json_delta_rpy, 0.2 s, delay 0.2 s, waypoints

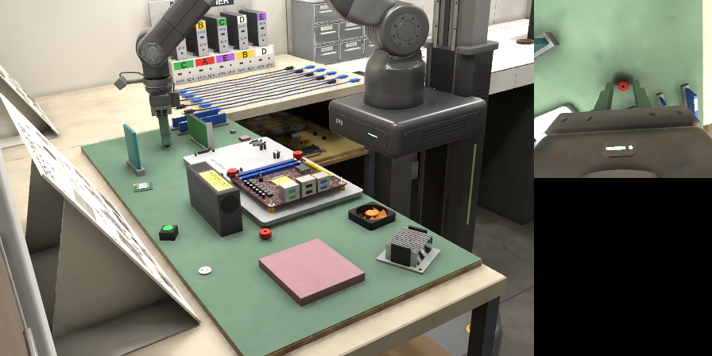R 567 -251 36, 0 0 -100, -34 -94 0, 36. Base. Camera 966 997 483, -43 -80 -41, -87 50 -6

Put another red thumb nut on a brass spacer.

{"arm": {"position": {"x": -0.6, "y": -0.3, "z": -3.9}}, "base": {"forward": 0.0, "left": -0.1, "turn_left": 0.0}}
